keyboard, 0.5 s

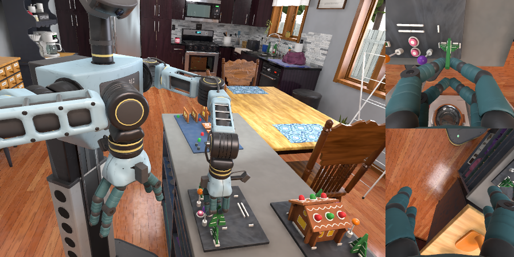R -103 363 369, 0 100 0, 66 0 75, 112, tips 19 -66 131, 19 66 131, -19 66 131, -19 -66 131. L 103 513 529, 0 100 1, 21 1 -98, 0, tips 19 5 131, 19 -11 131, -19 -6 130, -19 6 130. Base. Camera 653, 3 43 90, 100 -8 0

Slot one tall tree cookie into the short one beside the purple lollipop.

L> f10 q1 x1
